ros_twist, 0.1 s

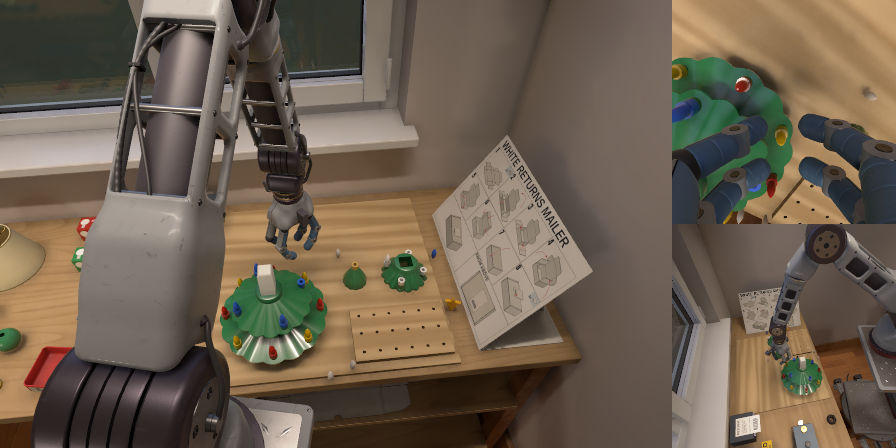R 693 -15 166, 0 0 -100, 73 -68 0, 22, tips 18 -19 146, 18 19 147, -18 19 147, -18 -19 146. Base. Camera 68 -199 908, 68 10 -73, 12 -99 -2

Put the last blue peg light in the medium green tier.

twist: {linear: {x: 0.098, y: -0.206, z: -0.057}, angular: {x: 0.01, y: 0.01, z: -0.15}}
gripper: {position: 0.022}
thumb: {thumb_x: 0.000, thumb_y: 0.000, thumb_z: 0.000}
index: {index_x: 0.000, index_y: 0.000, index_z: 0.000}
middle: {middle_x: 0.000, middle_y: 0.000, middle_z: 0.000}
ring: {ring_x: 0.000, ring_y: 0.000, ring_z: 0.000}
cmd_vel: {linear: {x: 0.000, y: 0.000}, angular: {z: 0.00}}
